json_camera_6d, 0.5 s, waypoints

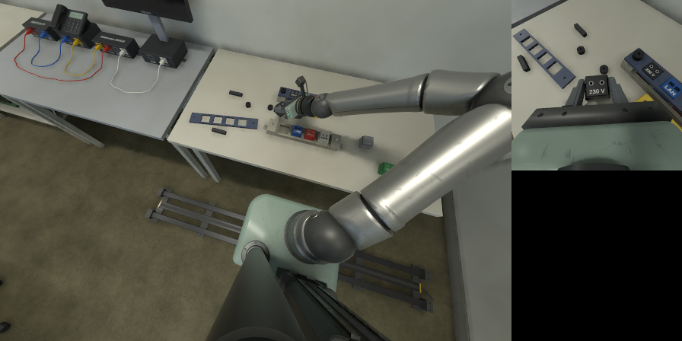R 111 -276 735, -49 -30 82, 76 -60 23, 44. Base. Camera 687, 0 -36 -93
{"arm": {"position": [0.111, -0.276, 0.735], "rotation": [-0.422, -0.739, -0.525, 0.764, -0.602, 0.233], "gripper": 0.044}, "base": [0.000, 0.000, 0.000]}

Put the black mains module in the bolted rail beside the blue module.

{"arm": {"position": [0.122, -0.249, 0.725], "rotation": [-0.106, -0.875, -0.472, 0.988, -0.148, 0.051], "gripper": 0.034}, "base": [0.000, 0.000, 0.000]}
